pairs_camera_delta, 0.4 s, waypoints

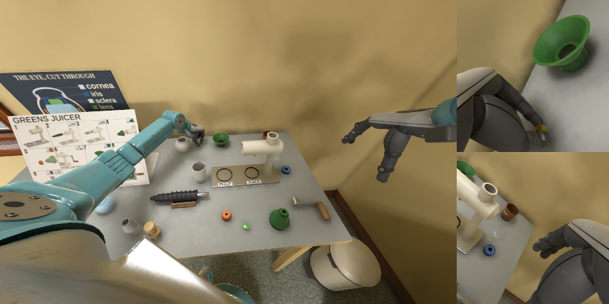R 309 8 348, 0 72 70, -3 -70 72, 96, tips 15 -12 123, 21 106 124, 4 106 125. L -151 -46 795, 0 71 70, -50 61 -62, 1, tips 15 -35 124, 16 -58 125, 6 -44 67. Base. Camera 544, 0 -72 -70

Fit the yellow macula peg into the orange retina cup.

R: position x=+0 y=+0 z=+0 thumb thumb_x=+0 thumb_y=+0 thumb_z=+0 | L: position x=+26 y=-33 z=-52 rotation rx=+0.1 ry=+3.6 rz=+3.5 grip=-1 thumb thumb_x=+0 thumb_y=-6 thumb_z=-2 index index_x=+1 index_y=+6 index_z=-2 middle middle_x=+0 middle_y=+0 middle_z=-1 | base forward=+0 left=+0 turn_left=+0.0
